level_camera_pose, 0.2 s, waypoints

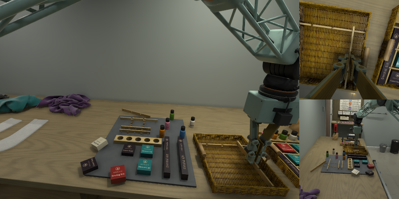R 384 394 419, 0 100 0, 100 0 -4, 4. Base. Camera 442, 1 39 92, 100 -2 0
R596598355500600500600500496004 B500500500

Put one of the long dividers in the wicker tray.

R596600355500600500600500496000
